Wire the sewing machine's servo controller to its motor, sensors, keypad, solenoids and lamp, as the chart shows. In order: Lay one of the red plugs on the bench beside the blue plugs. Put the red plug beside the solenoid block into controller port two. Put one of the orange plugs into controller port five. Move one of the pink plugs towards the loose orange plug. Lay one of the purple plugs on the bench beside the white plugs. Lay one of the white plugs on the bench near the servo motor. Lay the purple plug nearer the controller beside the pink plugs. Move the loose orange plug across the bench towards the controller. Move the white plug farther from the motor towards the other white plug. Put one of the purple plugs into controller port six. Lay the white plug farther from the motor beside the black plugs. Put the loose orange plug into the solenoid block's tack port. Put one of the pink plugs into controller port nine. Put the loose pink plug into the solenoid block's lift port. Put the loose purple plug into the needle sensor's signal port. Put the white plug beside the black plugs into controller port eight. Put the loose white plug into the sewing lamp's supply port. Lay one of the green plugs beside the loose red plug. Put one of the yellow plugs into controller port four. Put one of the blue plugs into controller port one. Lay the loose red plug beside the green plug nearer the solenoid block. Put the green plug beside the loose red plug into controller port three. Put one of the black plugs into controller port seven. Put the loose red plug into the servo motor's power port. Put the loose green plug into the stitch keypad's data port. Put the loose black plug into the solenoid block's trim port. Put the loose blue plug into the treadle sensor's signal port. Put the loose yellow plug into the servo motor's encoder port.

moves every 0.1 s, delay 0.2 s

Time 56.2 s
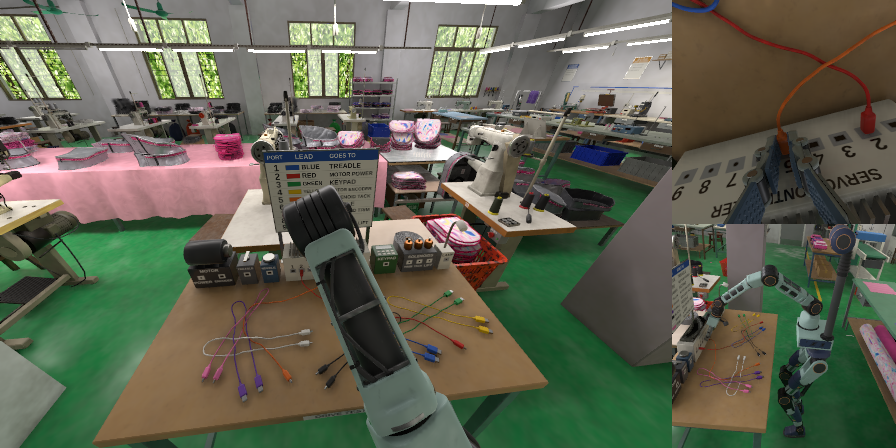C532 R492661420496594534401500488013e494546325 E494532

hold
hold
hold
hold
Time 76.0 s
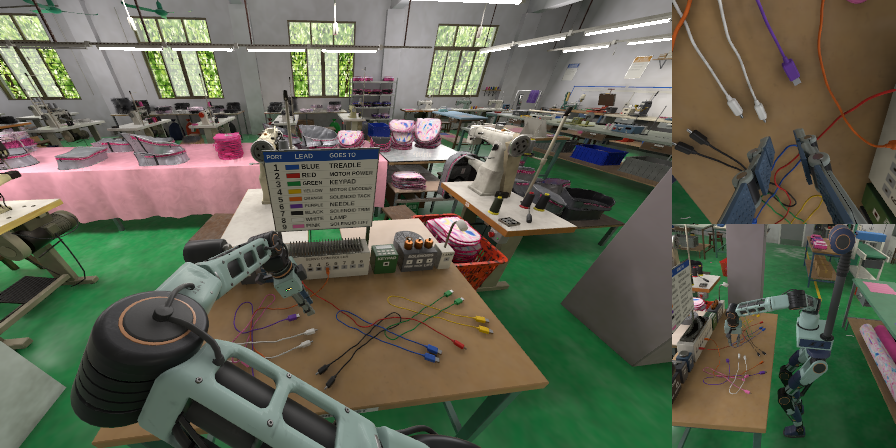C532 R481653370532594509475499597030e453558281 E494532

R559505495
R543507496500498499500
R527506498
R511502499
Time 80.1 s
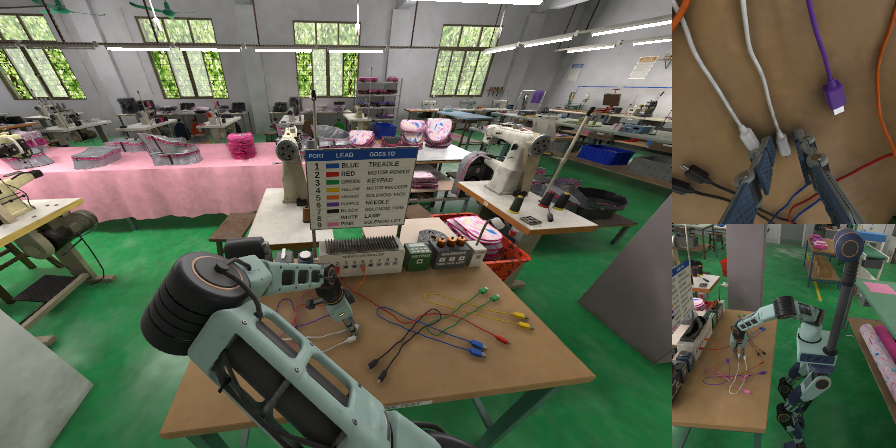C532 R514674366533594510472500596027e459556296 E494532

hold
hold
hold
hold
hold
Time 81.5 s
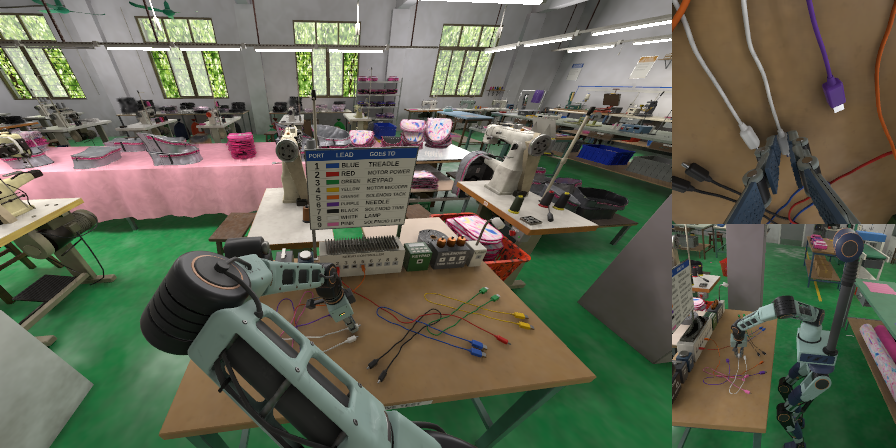C532 R514672366533594510472500596013e459555295 E494532

R450483497499495500500e489501471
R450484497499494500500
R448484497500495500500
R450484498500495500500
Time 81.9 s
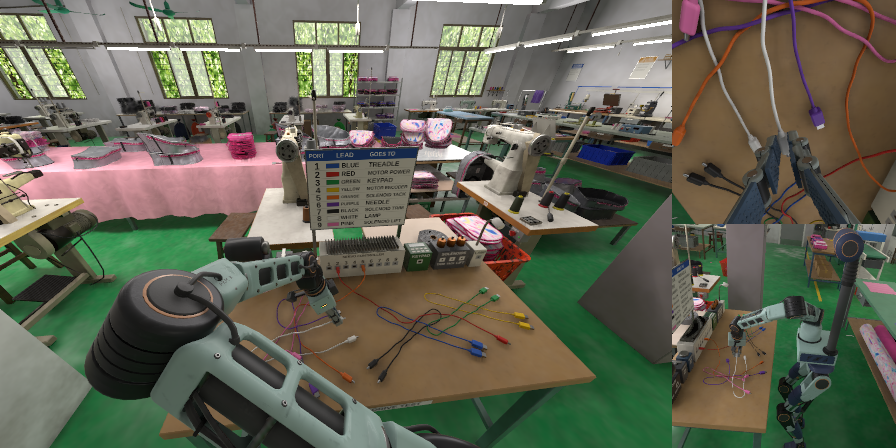C532 R495661365532594512465500594013e455553280 E494532

R450484498500494500500
R449484498500494501500e495504485
R449484497499495501500
R450485497499495500500
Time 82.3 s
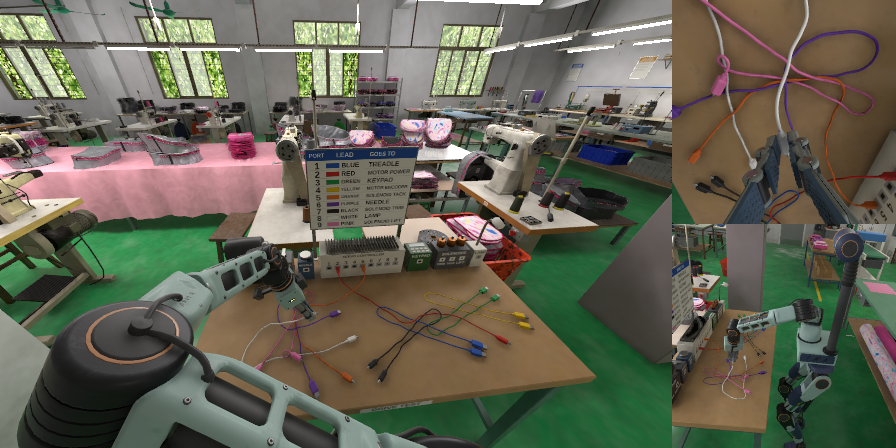C532 R476655364532594514459500591013e453553274 E494532

R450484497500495500500
R450484497500495501500
R449484497500494501500e496507499
R451485498500494500500e496509502
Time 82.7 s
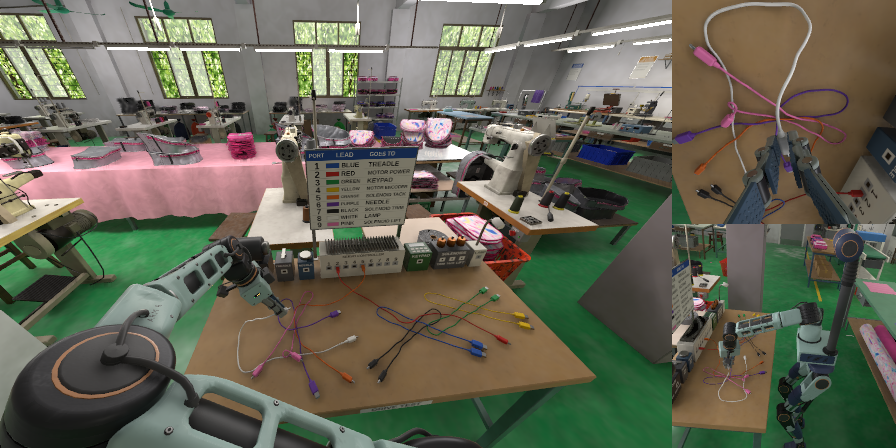C532 R454648363531594517452500588013e451556269 E494532

R450485497500494501500e496510506
R449486496499494501500
R449491494500492501500
R449498492500489501500
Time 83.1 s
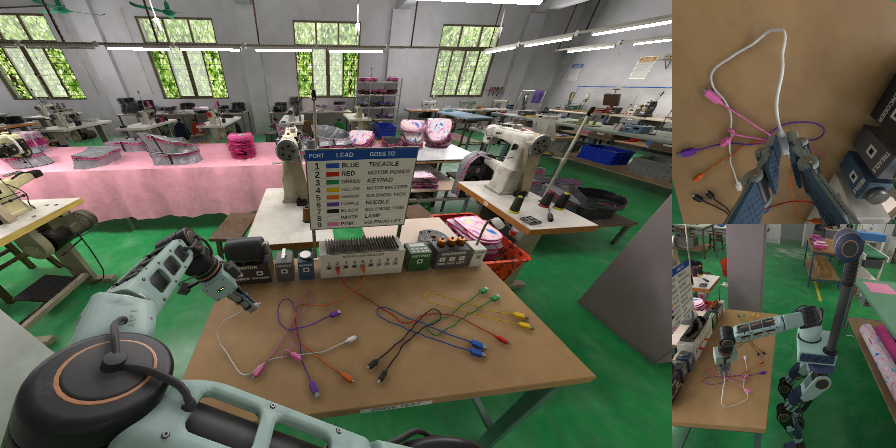C532 R430639361529594519444500583013e449561271 E494532

R450507487500485501500
R452515486500483501500
R455522491500479501500
R461526502500476501500
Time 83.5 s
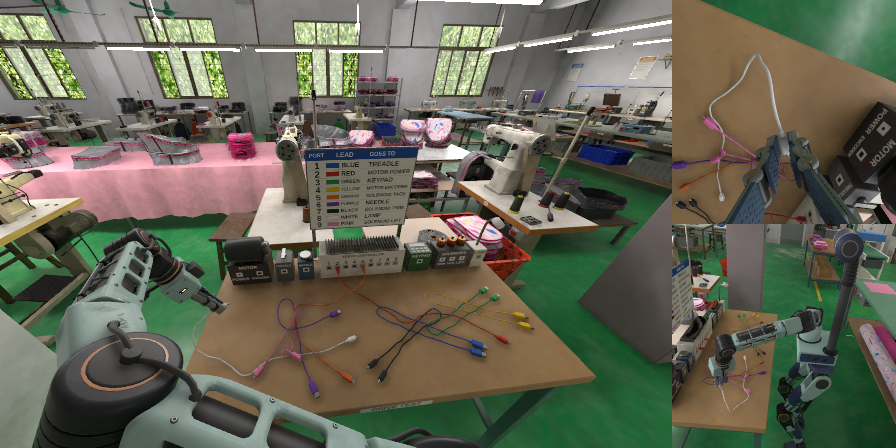C532 R411639358526594523432500573013e448565273 E494532

R477530520500476501500
R493531535500478501500e499516519
R504529544500479501500
R510527546500479501500
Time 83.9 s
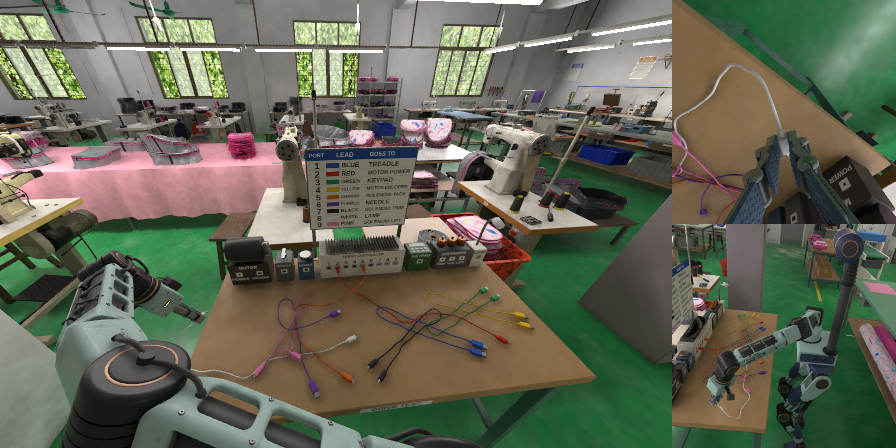C532 R395650359517594530412501547013e446573277 E494532

R514522542501480501500
R518519540501480501500
R521516538501480501500
R522515534501481501500
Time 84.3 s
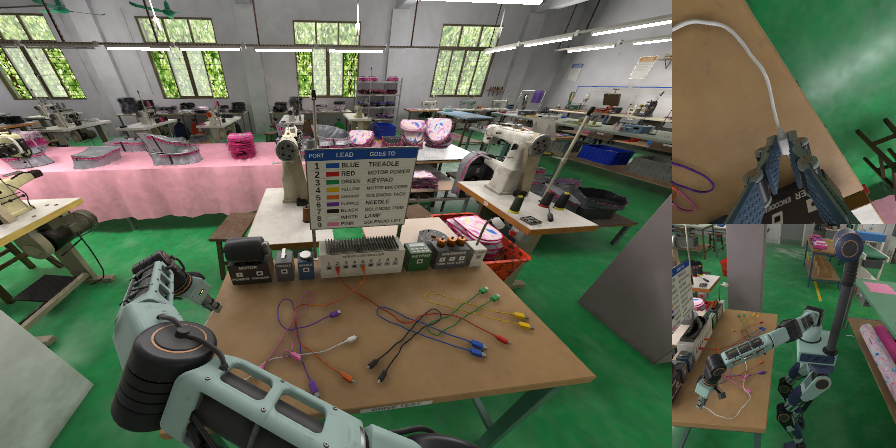C532 R397661376507594533402501519013e448577287 E494532

R516513524502486500500
R510513514501492500500
R504515506
R502514502
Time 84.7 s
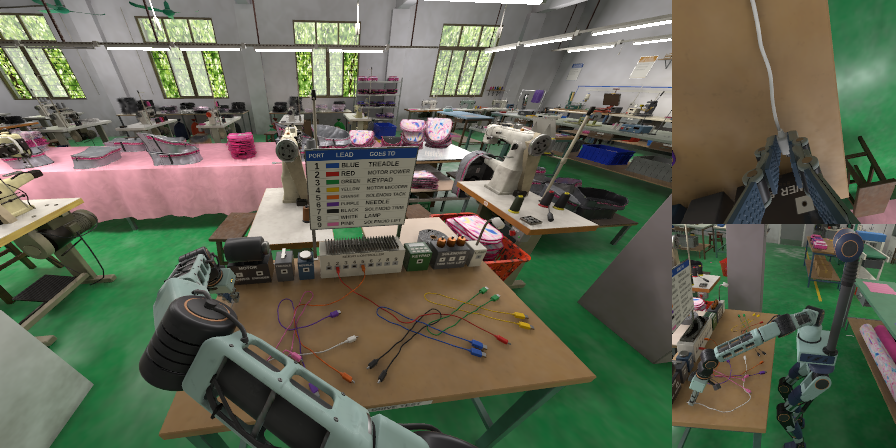C532 R405668390497594535400500492013e451575295 E494532

R500508500
R500503500
hold
hold
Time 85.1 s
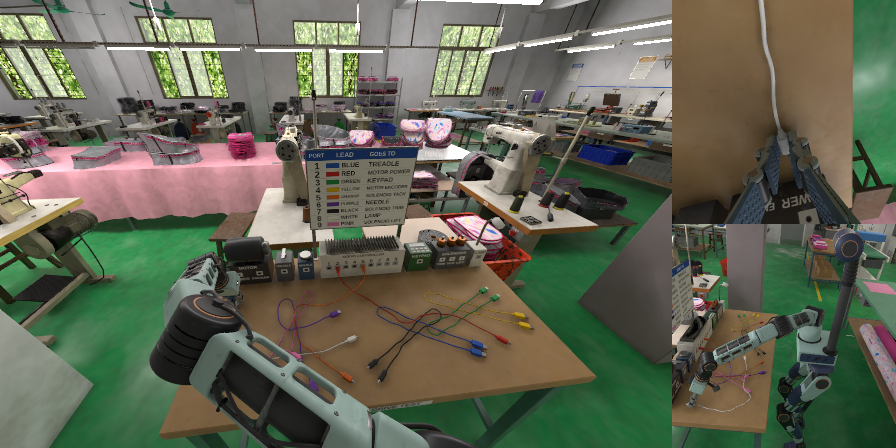C532 R406674392496594535401500489013e452577297 E494532

R501500500500500500510
R501500500500500500508
R500500500
hold
R500494497e498497493
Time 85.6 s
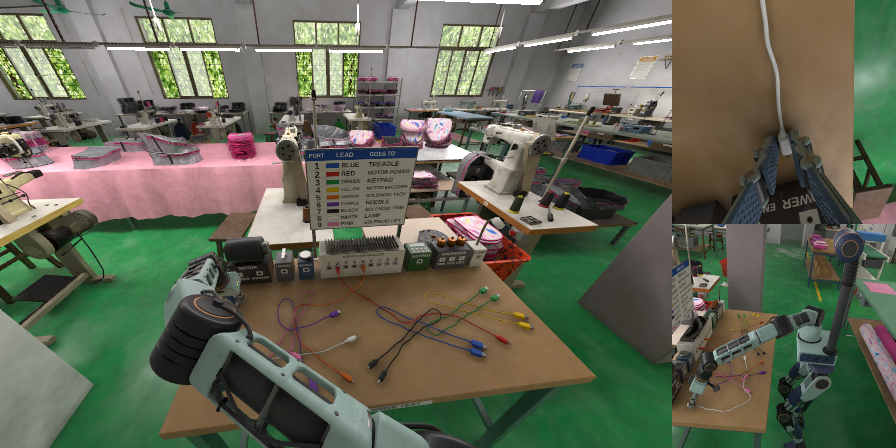C532 R406674392496594535401500489021e452577297 E494532

R501482491
R505471484500501500513
R513465482500504500500
R528469484500511499500
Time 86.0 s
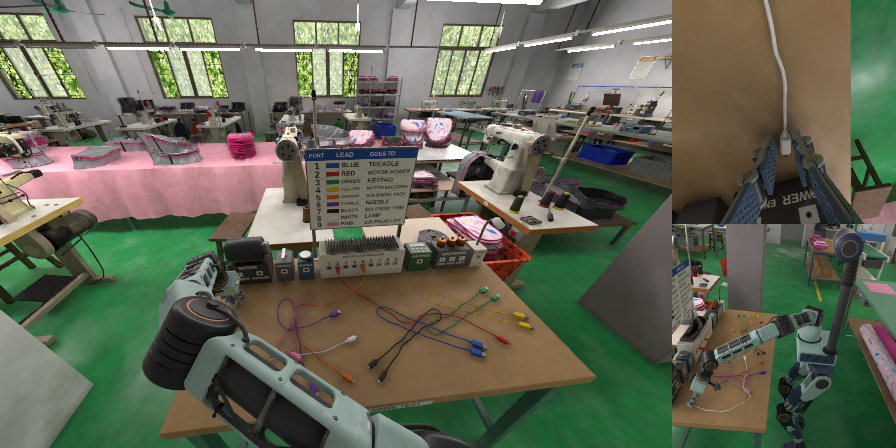C532 R407670390496594535401500489021e451574294 E494532

R546478489500519499500
R558486495500523499500e502482483
R563489497499525499500e503486487
R563490496499525499500e503489491
